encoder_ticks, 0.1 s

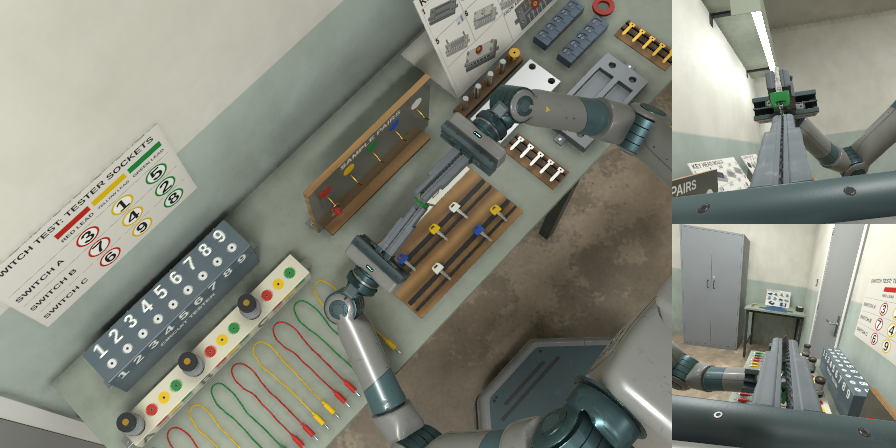R joints 45 28 -38 109 -70 48 137, 568 50 354, 0 100 0, 100 0 0, 6. L joints 23 23 -20 95 144 -63 -84, 567 63 292, 0 -87 50, -100 0 0, 1. Torso joints 748. Base. Camera 185 508 1813, 30 -19 -94, -71 -70 -8
2562,2366,1619,3292,1257,2597,3606,6,2307,2305,1820,3131,3687,1335,1097,1,748,0,0,2048

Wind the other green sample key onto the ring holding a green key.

2563,2366,1618,3292,1257,2597,3607,0,2307,2302,1821,3129,3687,1333,1096,0,748,0,0,2048
